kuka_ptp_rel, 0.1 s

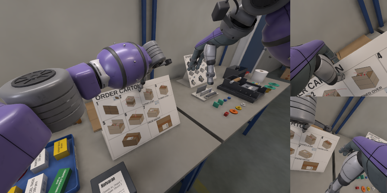R joints 115 57 -51 110 -106 103 -135, 502 -246 376, 0 0 -100, 100 0 0, 96, tips 15 -12 123, 21 106 124, 4 106 125, -13 107 122. L joints 119 -6 -85 51 46 -88 80, 674 -55 247, 12 5 -99, -90 -41 -13, 3, tips 15 -34 124, 22 -52 125, 4 -51 123, -13 -51 122. Torso joints 433. Base. Head -9 33. Camera 174 -13 516, 83 -13 -54, -15 -99 0

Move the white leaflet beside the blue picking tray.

L: PTP_REL {A1 0.25, A2 0.38, A3 0.28, A4 2.07, A5 0.06, A6 -1.45, A7 0.97}
L: GRIP(0.0)
